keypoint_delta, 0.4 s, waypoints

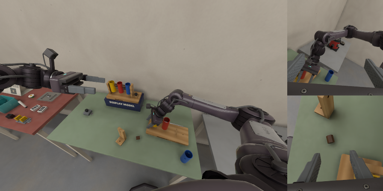R 33 594 366, -48 88 1, 2 0 100, 53. L -174 218 297, 98 19 5, 10 -30 -95, 110. Base. Camera 797, 0 68 74, 100 0 0

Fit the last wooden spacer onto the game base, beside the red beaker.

R434569493546515488525515487 L499500500499500500499500500 B500500500
